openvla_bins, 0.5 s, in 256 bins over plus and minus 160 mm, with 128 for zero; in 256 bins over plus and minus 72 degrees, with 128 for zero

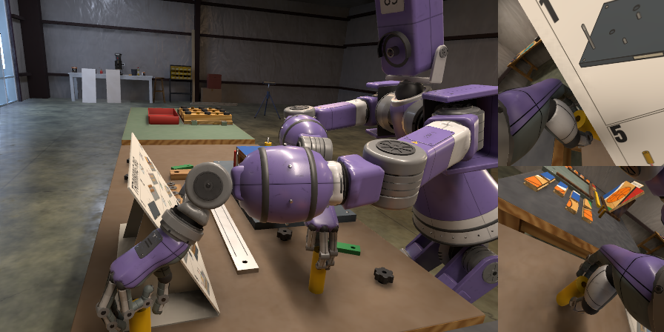R 148 186 701, -6 96 29, 2 29 -96, 39, tips 15 21 124, 23 76 125, 7 76 125, -10 40 65. L -166 222 513, -6 96 28, 85 -10 52, 40, tips 15 -21 124, 23 -76 125, 6 -76 125, -10 -40 65. Base. Camera 450, 6 -96 -28

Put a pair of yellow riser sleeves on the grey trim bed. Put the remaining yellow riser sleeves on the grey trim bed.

128 128 128 128 128 128 27 128 136 128 128 119 128 128 120 128 128 128 128 128 128 128 128 128 128 49 128 122 128 128 136 128 128 136 128 128 128 128 128 128 128
